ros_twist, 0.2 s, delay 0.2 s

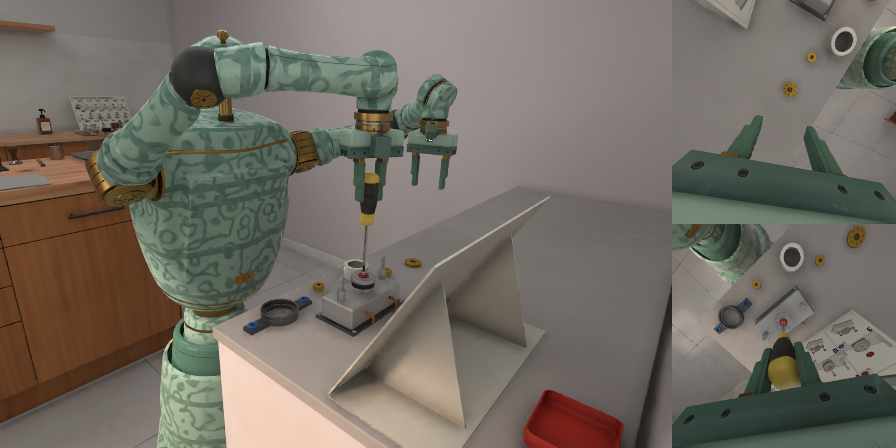R 499 55 250, 0 -1 -100, 42 91 -1, 29. L 459 348 221, 0 0 -100, -98 -22 0, 58. Base. Camera 960 -549 447, -63 70 -32, 74 67 2

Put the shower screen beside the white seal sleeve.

right_twist: {linear: {x: -0.008, y: -0.003, z: 0.000}, angular: {x: 0.00, y: 0.01, z: 2.12}}
right_gripper: {position: 0.019}
left_twist: {linear: {x: 0.000, y: 0.000, z: 0.000}, angular: {x: 0.00, y: 0.00, z: 0.00}}
left_gripper: {position: 0.058}
cmd_vel: {linear: {x: 0.000, y: 0.000}, angular: {z: 0.00}}
